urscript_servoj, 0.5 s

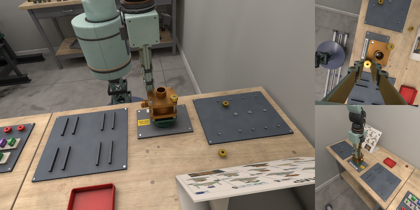R joints 71 33 124 0 23 -75, 236 -585 181, 0 0 -100, 8 -100 0, 26. Torso joints 243. Camera 234 -1087 563, 4 70 -71, 99 -12 -7
servoj([1.2307, 0.5774, 2.1563, -0.0052, 0.4072, -1.3072])
rq_move(218)
set_torso([0.243])

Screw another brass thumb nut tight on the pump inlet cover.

servoj([1.2306, 0.5867, 2.1574, -0.0043, 0.3972, -1.2338])
rq_move(232)
